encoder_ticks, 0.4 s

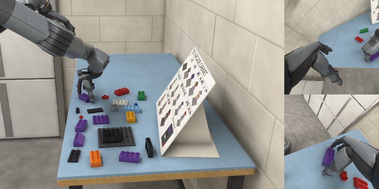R joints 47 37 -70 78 93 -44 -54, 546 -57 20, 0 0 -100, 7 100 0, 56, tips 16 -3 123, 28 95 125, 6 44 75, -13 40 67. L joints 17 23 -31 123 6 -94 41, 528 121 248, 0 0 -100, -100 0 0, 96, tips 17 13 122, 29 -106 123, 6 -107 125, -18 -107 121. Torso joints 795. Base. Camera -115 -1295 617, 57 72 -39, 79 -61 2
2583,2473,1256,2931,3102,1550,1433,56,16,-3,123,28,95,125,6,44,75,-13,40,67,2236,2310,1700,3447,2112,974,2520,96,17,13,122,29,-106,123,6,-107,125,-18,-107,121,795,0,0,2048

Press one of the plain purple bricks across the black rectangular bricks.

2582,2473,1256,2932,3101,1551,1433,47,16,3,123,27,89,125,6,44,74,-13,40,67,2236,2310,1700,3448,2112,974,2520,96,17,13,122,29,-106,123,6,-107,125,-18,-107,121,795,0,0,2048
